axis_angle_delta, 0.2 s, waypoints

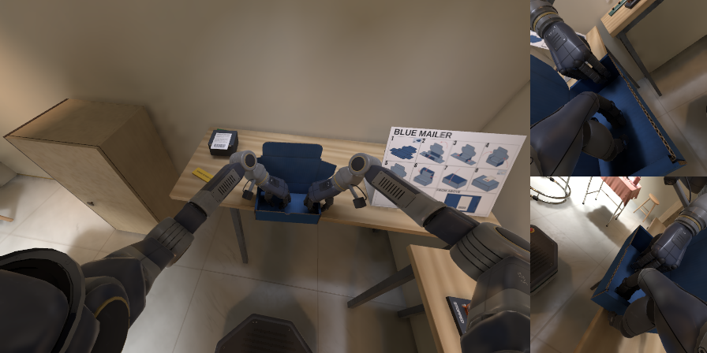R 526 -113 39, 1 -10 -99, -9 99 -10, 15, tips 16 32 123, 23 61 124, 6 61 123, -10 43 55, -22 42 51. L 535 39 17, 0 -1 -100, -6 100 -1, 16, tips 15 -33 123, 23 -63 125, 6 -64 125, -10 -40 65, -22 -39 59. Base. Camera 109 12 664, 65 11 -75, 16 -99 0

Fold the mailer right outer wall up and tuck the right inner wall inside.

right position: 0.1 0.0 -0.3; rotation: 0.07 -1.00 0.00 8.4; gripper: 1.4; thumb: 0.0 0.0 0.0; index: 0.0 -0.1 0.0; middle: 0.0 -0.2 0.0; ring: 0.0 0.0 0.0; little: 0.1 0.0 0.0
left position: -0.1 0.5 1.4; rotation: 0.67 0.30 0.67 0.7; gripper: 2.1; thumb: 0.0 0.4 0.1; index: 0.0 -0.2 0.1; middle: 0.0 0.0 0.0; ring: 0.0 0.0 0.0; little: 0.0 0.0 0.0
base: 0.1 0.0 0.0
